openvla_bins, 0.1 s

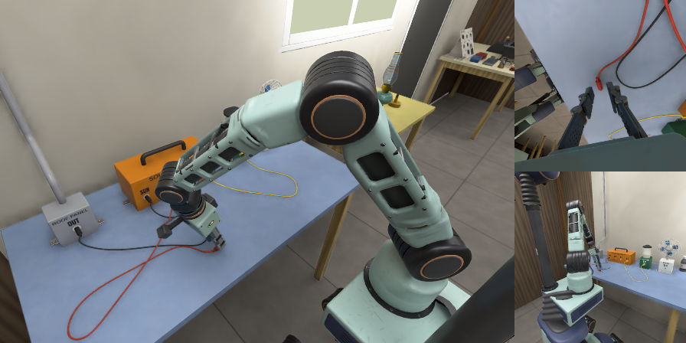R -118 189 775, 16 59 79, -77 -42 47, 32. Base. Camera 680, 6 -79 -61

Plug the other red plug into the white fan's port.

128 133 132 128 128 128 58 128 128 128
